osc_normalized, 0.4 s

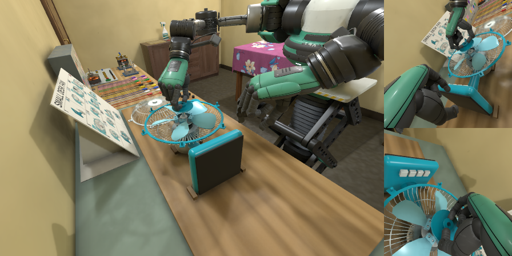R 585 -76 995, 0 -1 -100, 76 65 -1, 9, tips 18 30 106, 18 63 108, 6 45 63, -10 43 56, -22 41 51. L 521 149 1034, 16 -20 -97, -63 73 -25, 17, tips 15 -24 124, 15 -70 125, 6 -44 74, -10 -40 66, -22 -39 60. Base. Camera 773 372 1246, -36 -74 -57, -87 48 -9

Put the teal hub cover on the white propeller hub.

[0.000, -0.010, -0.018, 0.026, -0.013, 0.000, 1.00, 0.000, 0.000, 0.000, 0.000, 0.000, 0.000, 0.000, 0.000, 0.000, 0.000, 0.000, 0.000, 0.000, 0.000, 0.000, 0.000, 0.000, 0.000, 0.000, 0.000, 0.000, 0.64, 0.000, 0.000, 0.000, 0.000, 0.000, 0.000, 0.000, 0.000, 0.000, 0.000, 0.000, 0.000, 0.000, 0.000, 0.000, 0.000, 0.000, 0.000]
